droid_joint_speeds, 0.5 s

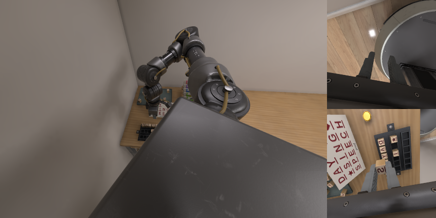R joints 91 61 -114 136 -73 -16 135, 337 -360 1005, 0 1 -100, -47 88 1, 19. L joints 7 11 -119 30 -1 -17 119, 73 254 480, 0 0 -100, 0 -100 0, 30. Torso joints 884. Base. Head -58 53. Camera 90 -64 1572, 32 -51 -80, -85 -53 0

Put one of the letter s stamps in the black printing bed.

[-0.37, -0.26, -0.05, -0.01, 0.13, -0.40, 0.20, 0.92, 0.00, 0.00, 0.00, 0.01, 0.00, -0.01, 0.00, 0.73, 0.000, 0.000, 0.000, 0.002, 0.00, 0.00]
